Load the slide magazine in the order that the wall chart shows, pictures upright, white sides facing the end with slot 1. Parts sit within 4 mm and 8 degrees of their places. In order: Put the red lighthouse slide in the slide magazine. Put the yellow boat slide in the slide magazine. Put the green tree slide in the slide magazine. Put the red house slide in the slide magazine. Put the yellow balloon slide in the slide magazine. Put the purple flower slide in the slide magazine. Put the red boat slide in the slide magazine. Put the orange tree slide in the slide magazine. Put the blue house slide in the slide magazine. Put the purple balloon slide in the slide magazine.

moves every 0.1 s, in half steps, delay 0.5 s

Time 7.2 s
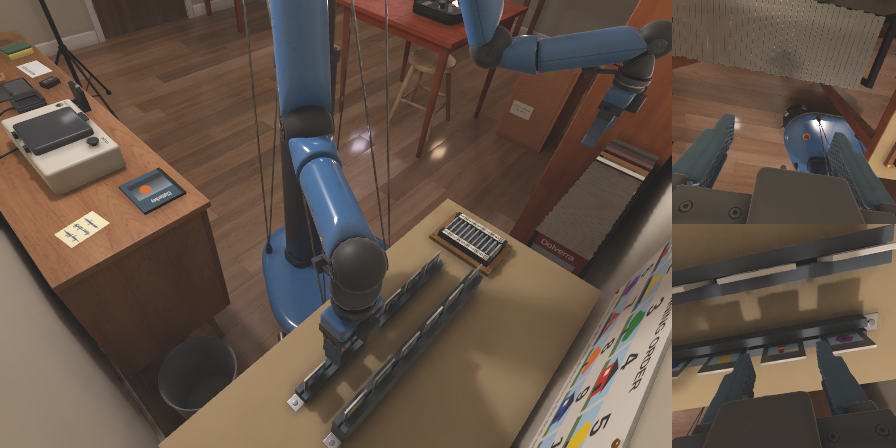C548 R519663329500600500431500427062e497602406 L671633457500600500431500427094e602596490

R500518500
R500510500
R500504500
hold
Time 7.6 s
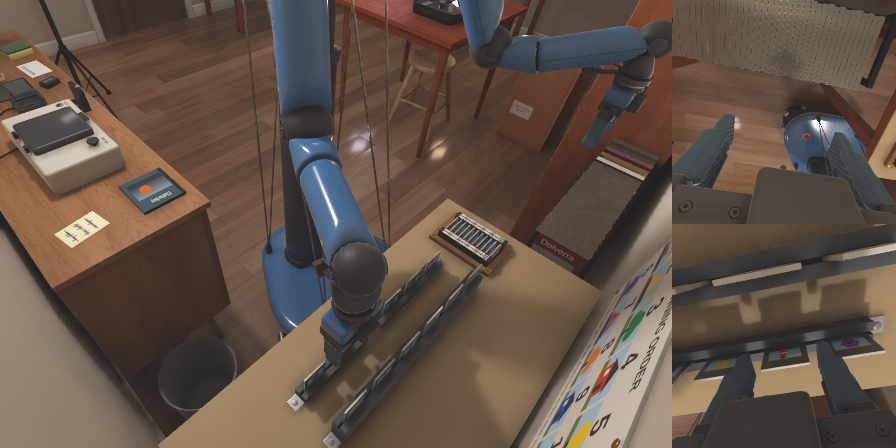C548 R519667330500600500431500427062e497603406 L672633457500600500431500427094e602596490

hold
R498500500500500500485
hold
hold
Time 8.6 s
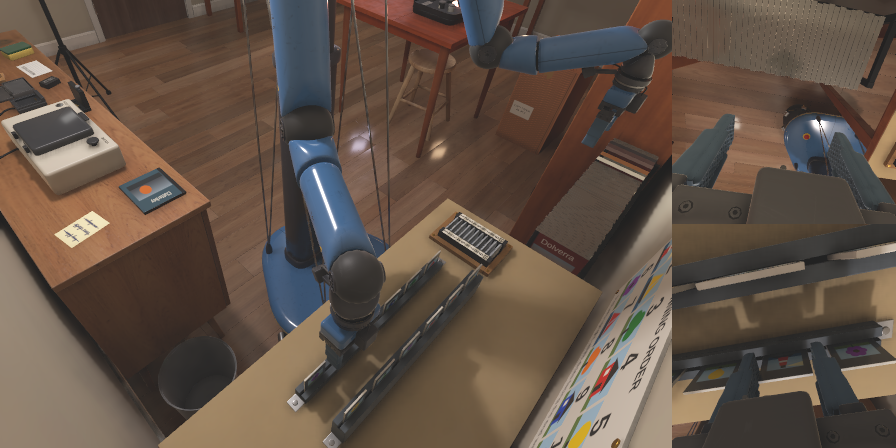C548 R519670330500600500431500427049e497602406 L671633457500600500431500427094e602596490

R500466500
R503448504
R506436509
R517440521
R528454537
R542472554
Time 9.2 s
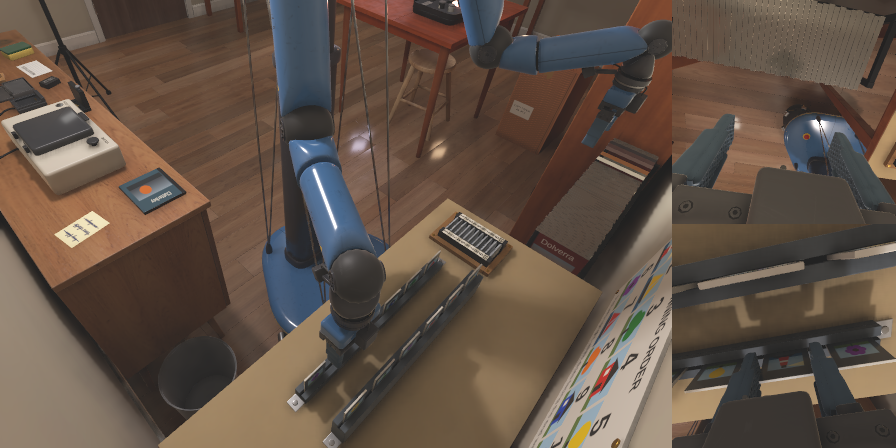C548 R519669330500600500431500427049e497602406 L671633457500600500431500427094e602596490

R553486567
R561494575
R564498583
R567500584
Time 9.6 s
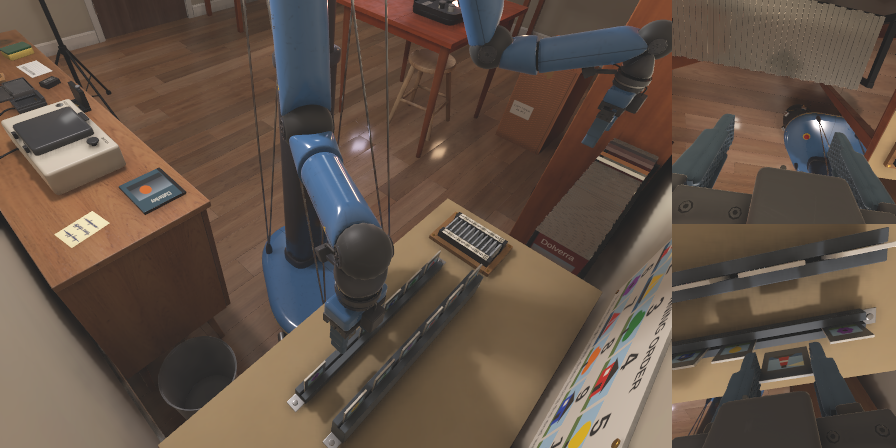C548 R521657332500600500431500427049e497603408 L671633457500600500431500427094e602596490

R566500582
R566500582
R566502582
R566500582
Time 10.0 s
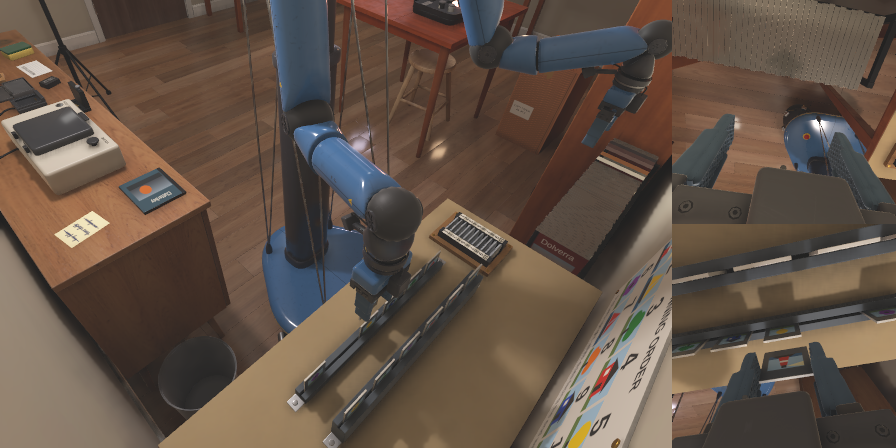C548 R534652348500600500431499427049e496605419 L672633457500600500431500427094e602596490

R567500584
R567500584
R568500582
R568500582
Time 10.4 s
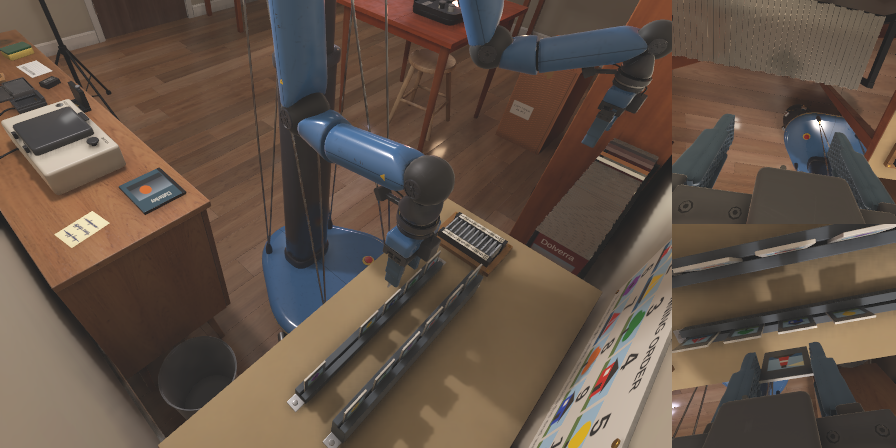C548 R546652364500600499431499427049e495605424 L671633457500600500431500427094e602596490

R568500582
R569502584
R566504582502500500500
R560512573
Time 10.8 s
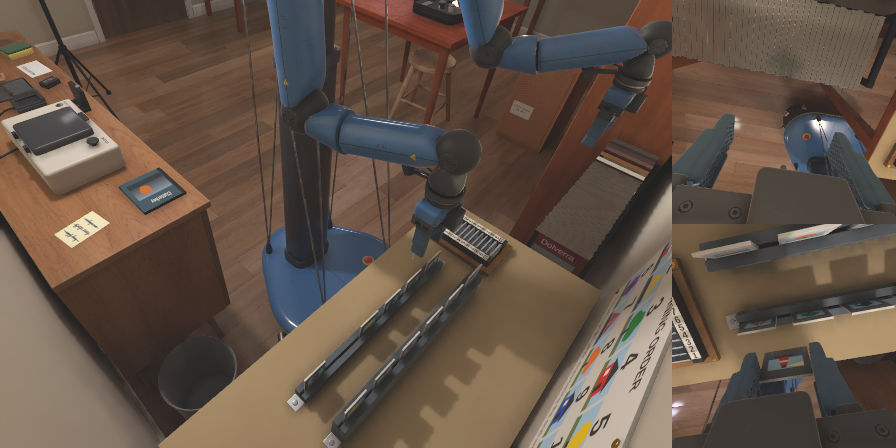C548 R561652382500600499431499427049e495605426 L671633457500600500431500427094e602596490

R552522561
R535528540
R518526519
R506516507
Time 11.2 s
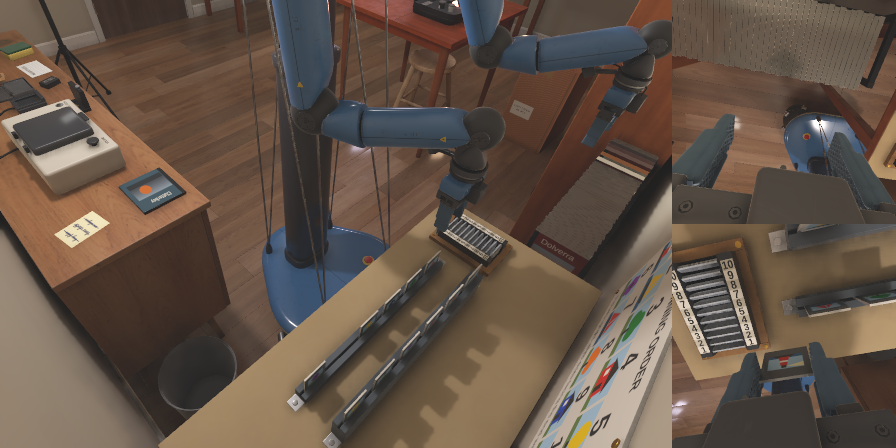C548 R575653400500600499431499427049e500605425 L671633457500600500431500427094e602596490

hold
hold
hold
R505516503
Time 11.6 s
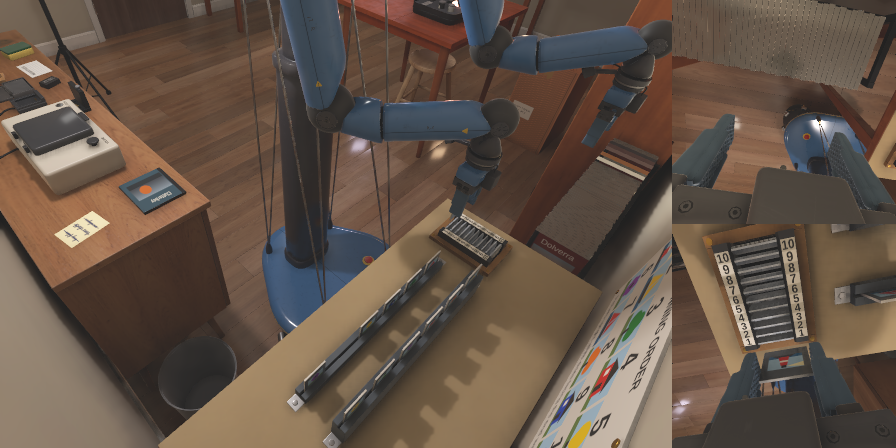C548 R587658414500600500431500427049e508604426 L672633457500600500431500427094e602596490

R509532504
R507536503
R502532502
R500530500
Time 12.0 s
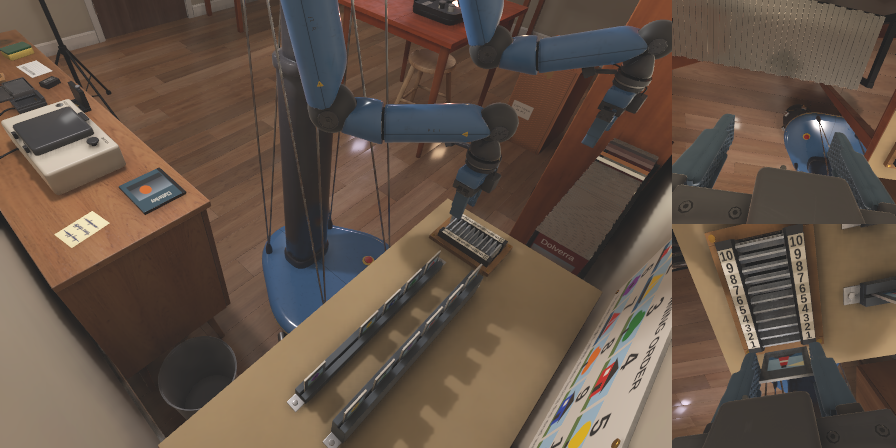C548 R587659414500600500431500427049e508604426 L671633457500600500431500427094e602596490

R500528500
R500522500
R500518500
R500512500
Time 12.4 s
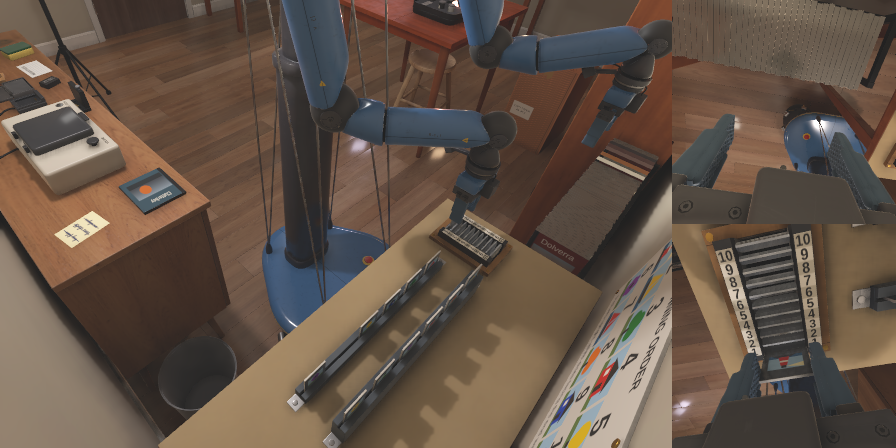C548 R588664415500600500431500427049e509604426 L672633457500600500431500427094e602596490

R500506500500500500513
hold
hold
hold
